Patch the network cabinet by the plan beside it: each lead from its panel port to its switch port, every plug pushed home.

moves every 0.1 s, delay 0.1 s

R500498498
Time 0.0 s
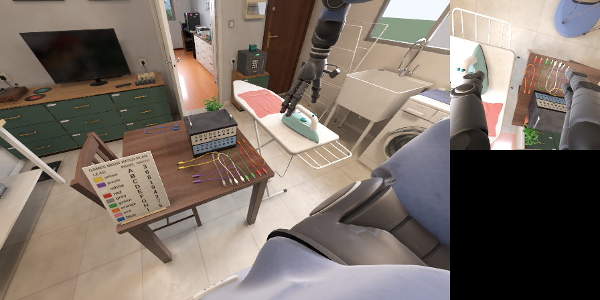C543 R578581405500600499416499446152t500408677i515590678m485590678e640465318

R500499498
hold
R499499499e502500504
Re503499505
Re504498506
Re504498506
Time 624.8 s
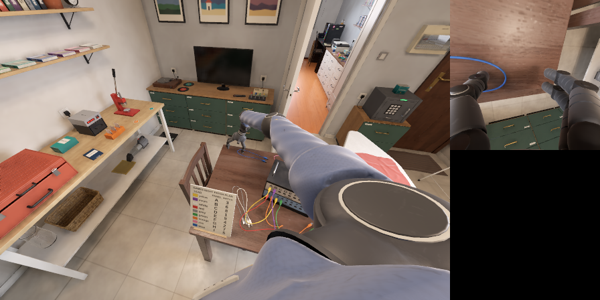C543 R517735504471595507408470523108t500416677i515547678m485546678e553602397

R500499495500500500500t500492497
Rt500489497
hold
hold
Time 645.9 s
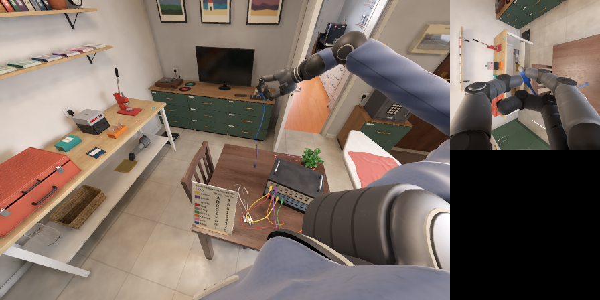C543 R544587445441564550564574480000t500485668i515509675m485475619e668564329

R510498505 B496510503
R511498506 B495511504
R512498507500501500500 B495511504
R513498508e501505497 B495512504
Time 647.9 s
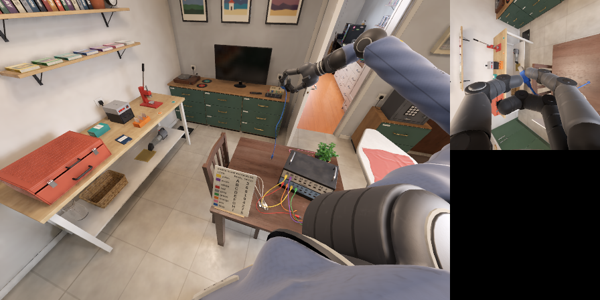C543 R579587469445563554562575475000t500485668i515509675m485475619e668565327

R518497509500501499500 B493515505
R518498508500502500500 B493515505
R517498508e499500503 B493515505
R516498508e498501504 B493515505
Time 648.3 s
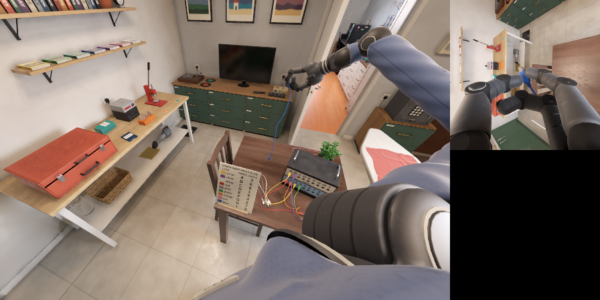C543 R587587473446563555561575474000t500485668i515509675m485475619e668564327

R516497508500501499500e497500505 B493514505
R515498507 B494513504
R515498507500501500500 B494512504
R515499507500502500500 B494512504
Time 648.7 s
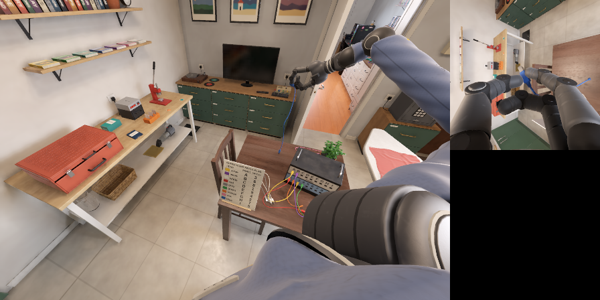C543 R594588478447564556561574474000t500485668i515509675m485475619e668565329

R513498506 B495512504
R512497505 B495511504
R510497504 B495510504
R510498504 B496509503
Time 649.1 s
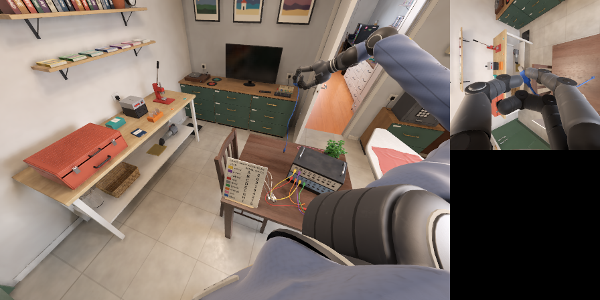C543 R600587481447564556561574473000t500485668i515509675m485475619e667563330

R510498504500501500500 B496508502
R509498504 B496507502
R508498502 B497506503
R506498501501501500500 B498506502
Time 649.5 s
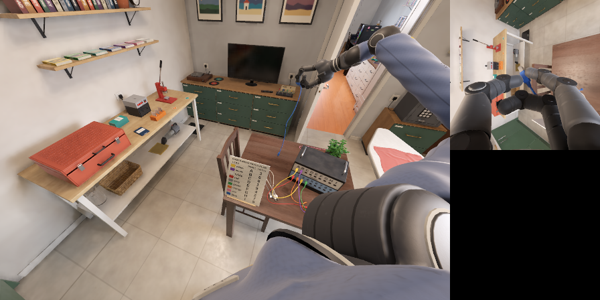C543 R604588484448564557561574472000t500485668i515509675m485475619e667563331

R505498501 B498505501
R504497500 B498504501
R503497499 B499503501
R502498499
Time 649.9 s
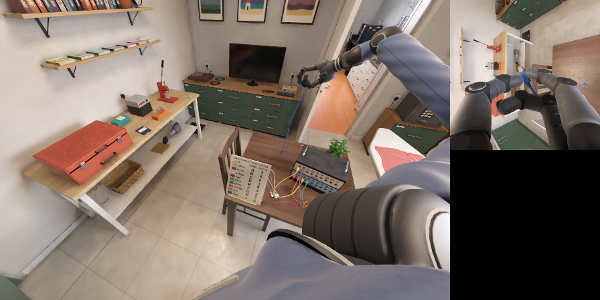C543 R606587485448563557560575472000t500485668i515509675m485475619e667562331

hold
hold
hold
hold
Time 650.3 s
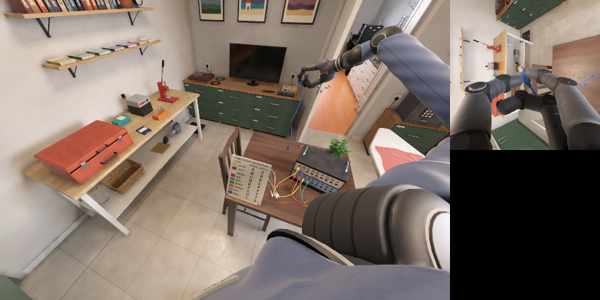C543 R607588485448563557560575472000t500485668i515509675m485475619e667562331

hold
hold
hold
hold
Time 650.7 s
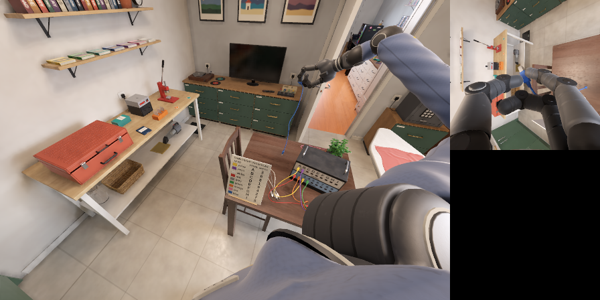C543 R607587485448563558560575472000t500485667i515509675m485475619e667562331

hold
hold
hold
hold
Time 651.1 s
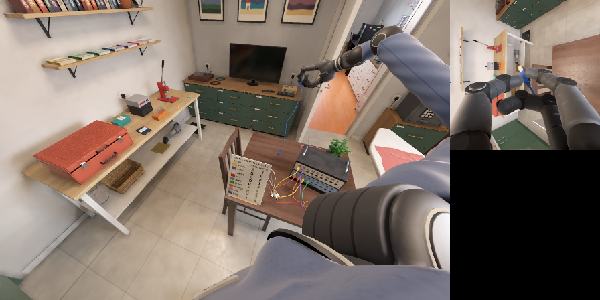C543 R607587485448563557560575472000t500485667i515509675m485475619e667562331

hold
hold
hold
hold
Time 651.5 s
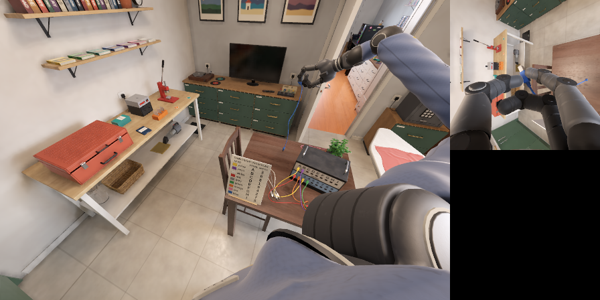C543 R607587485448563557560575472000t500485667i515509675m485475619e667562331

hold
hold
hold
hold
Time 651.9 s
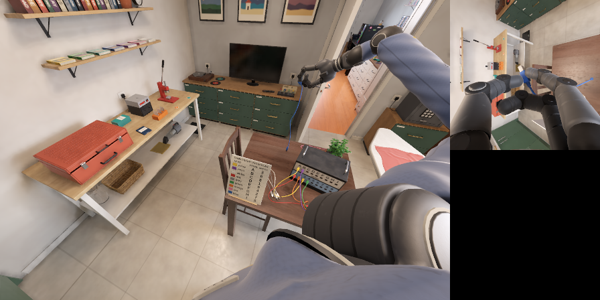C543 R607587485448563557560575472000t500485667i515509675m485475619e667562331

hold
hold
hold
hold
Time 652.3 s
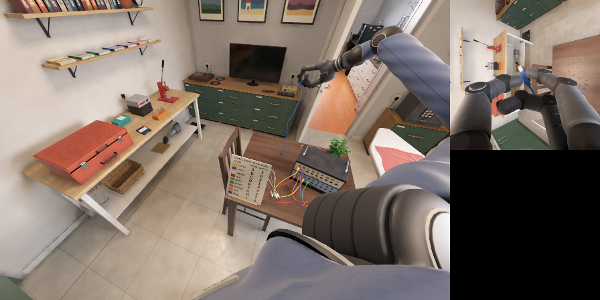C543 R607587485448563557560575472000t500485667i515509675m485475619e667562331

hold
hold
hold
hold
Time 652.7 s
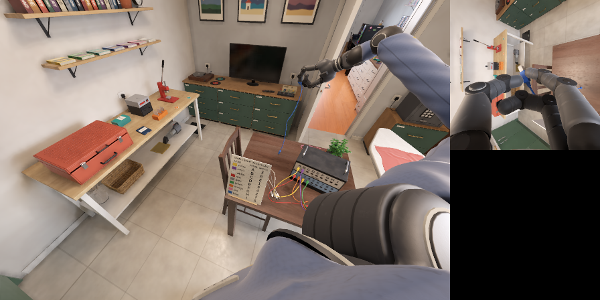C543 R607587485448563557560575472000t500485667i515509675m485475619e667562331

hold
hold
hold
hold
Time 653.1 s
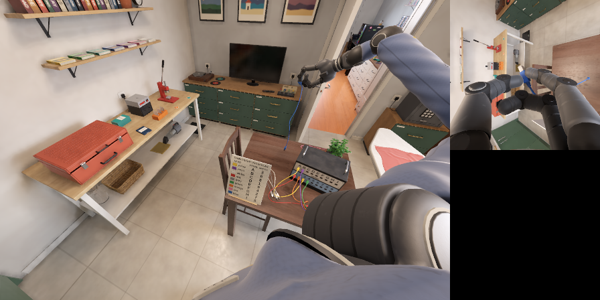C543 R607587485448563557560575472000t500485667i515509675m485475619e667562331

hold
hold
hold
hold
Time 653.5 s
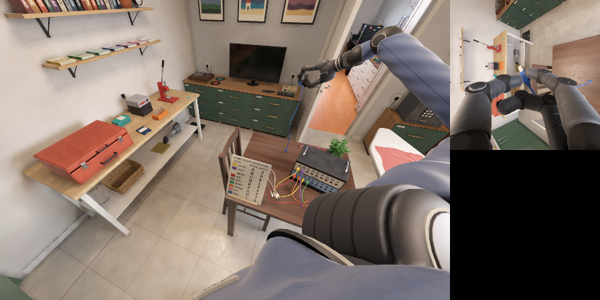C543 R607587485448563557560575472000t500485667i515509675m485475619e667562331

hold
hold
hold
hold
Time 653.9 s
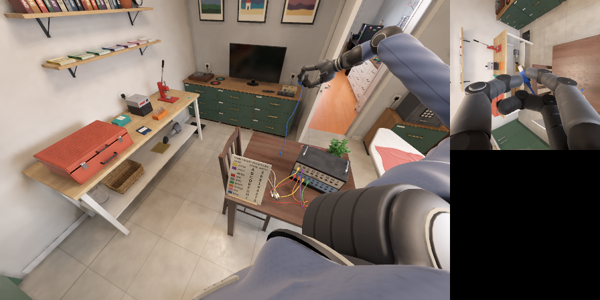C543 R607587485448563557560575472000t500485667i515509675m485475619e667562331

hold
hold
hold
hold
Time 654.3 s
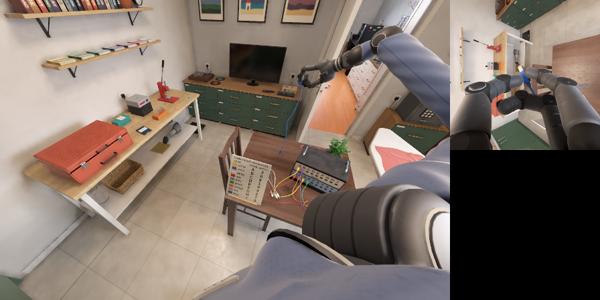C543 R607587485448563557560575472000t500485667i515509675m485475619e667562331

hold
hold
hold
hold
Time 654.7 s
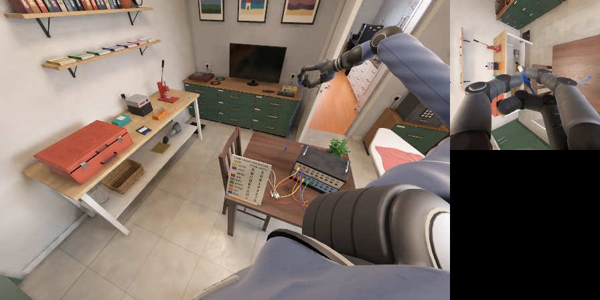C543 R607587485448563557560575472000t500485667i515509675m485475619e667562331

hold
hold
hold
hold
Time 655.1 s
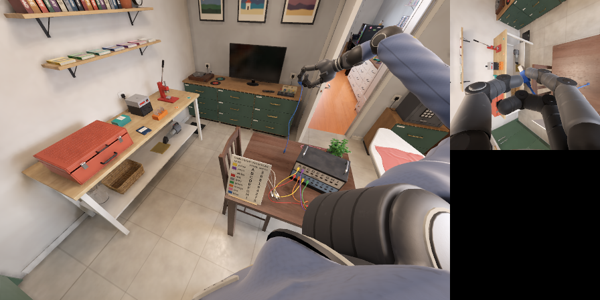C543 R607587485448563557560575472000t500485667i515509675m485475619e667562331

hold
hold
hold
hold
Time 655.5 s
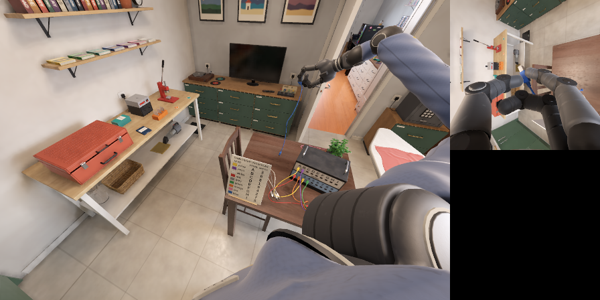C543 R607587485448563557560575472000t500485667i515509675m485475619e667562331

hold
hold
hold
hold
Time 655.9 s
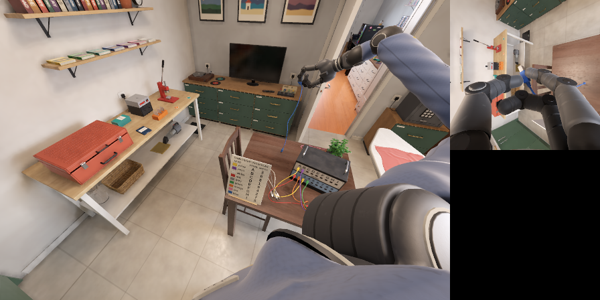C543 R607587485448563557560575472000t500485667i515509675m485475619e667562331

hold
R497494497501499500500
R494490496503498500500
R489482494506495500500
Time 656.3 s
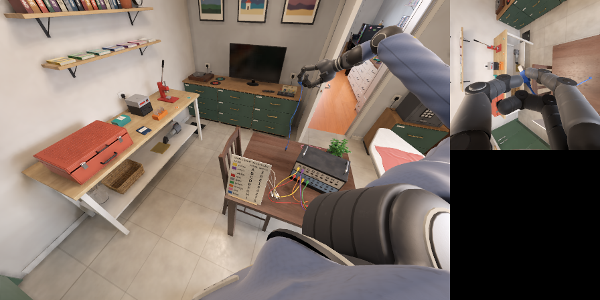C543 R606586485448563558561575474000t500485667i515509675m485475619e668563330

R485475491508493500500
R478471486509492500500
R473471482510492501500
R469476477509492501500e504510491
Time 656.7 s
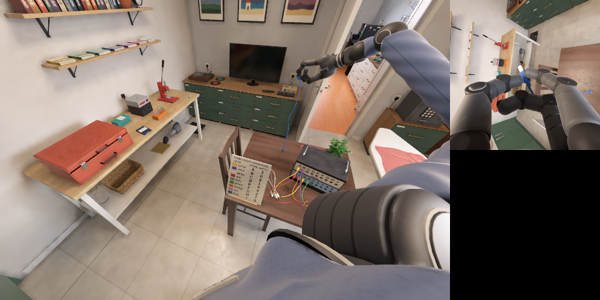C543 R598577481442556559563577488000t500485667i515509675m485475619e669564327

R469480474506492501500e503509491
R468484472504494501500e503508492
R468489471502495501500e503507491
R468492469502495501500e503509491
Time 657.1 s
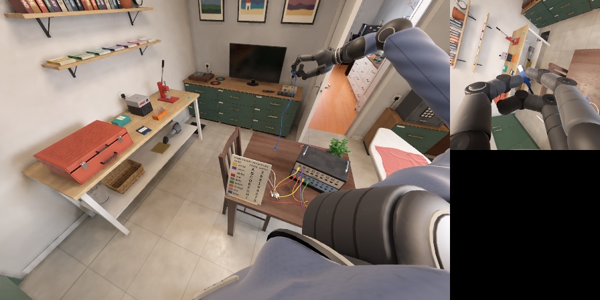C543 R585569470436551558563578501000t500485667i515509675m485475619e671568323

R468493468501495501500
R468494467501496501500
R468494468501496501500
R468494468501496501500e502507493
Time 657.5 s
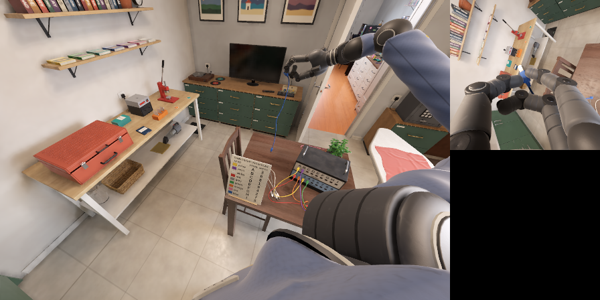C543 R572567457433549556562578506000t500485667i515509675m485475619e672570319

R467494468500496501500e501508495
R467494468500496501500e501507495
R468494468501496501500e501506495
R468494468501496501500e501503496
